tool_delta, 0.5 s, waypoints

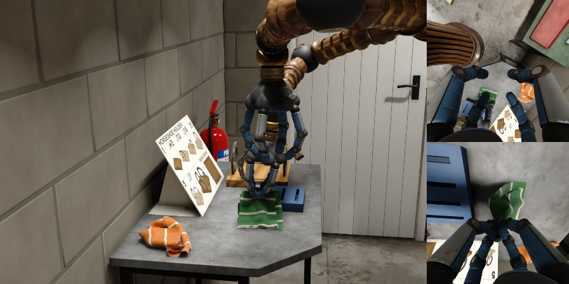R 129 580 1543, -18 98 2, -79 -13 -60, 5, tips 0 -13 179, 14 3 178, 2 12 179, -14 1 180. L 139 349 1208, 0 100 -3, -48 -2 -88, 65, tips 0 43 179, 42 0 178, 0 -42 179, -42 0 178. Base. Camera 682, -1 26 97, 100 3 0

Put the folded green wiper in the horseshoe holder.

R447475399514513502495t500516490i478497486m498478485r527499483 L500500500500500500501t500500500i500500500m500499500r500500500 B500500500
